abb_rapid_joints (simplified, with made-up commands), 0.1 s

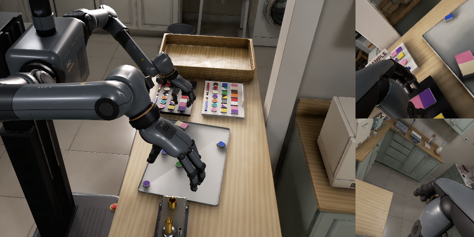R joints 40 123 -34 92 -71 63 -163, 503 -486 451, 0 0 -100, 94 -35 0, 96, tips 17 -13 122, 29 106 123, 6 107 125, -18 107 121. L joints 5 76 -42 122 25 -45 59, 486 298 44, -3 0 -100, -100 9 3, 40, tips 16 -18 124, 26 -75 124, 6 -75 124, -13 -40 66. Torso joints 696. Base. Camera 534 -1025 1033, -4 77 -63, 100 7 2
T_ROB_R: MoveAbsJ [40.1,123.5,-33.8,92.0,-70.5,62.9,-162.6], v10, fine, tool0;
T_ROB_R: g_MoveTo 96.0;
T_ROB_R: Set_thumb [16.9,-12.7,121.9];
T_ROB_R: Set_index [29.1,106.0,123.5];
T_ROB_R: Set_middle [5.6,107.0,124.6];
T_ROB_R: Set_ring [-18.0,106.8,121.1];
T_ROB_L: MoveAbsJ [5.1,76.5,-42.0,121.8,24.5,-44.6,59.2], v10, fine, tool0;
T_ROB_L: g_MoveTo 40.0;
T_ROB_L: Set_thumb [16.5,-18.2,123.9];
T_ROB_L: Set_index [26.1,-74.7,124.3];
T_ROB_L: Set_middle [5.6,-74.7,124.5];
T_ROB_L: Set_ring [-13.1,-40.2,65.8];
Set_torso [695.8];
Set_base [0.0,0.0,0.0];

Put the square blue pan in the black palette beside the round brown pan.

T_ROB_R: MoveAbsJ [40.1,123.6,-33.9,92.1,-70.4,62.8,-162.6], v10, fine, tool0;
T_ROB_L: MoveAbsJ [3.9,80.3,-39.9,124.4,26.8,-44.1,59.7], v200, fine, tool0;
T_ROB_L: Set_thumb [16.6,-17.8,123.9];
T_ROB_L: Set_index [26.2,-74.8,124.3];
T_ROB_L: Set_middle [5.6,-74.8,124.4];
T_ROB_L: Set_ring [-13.3,-40.0,65.7];
Set_base [0.0,0.2,0.0];
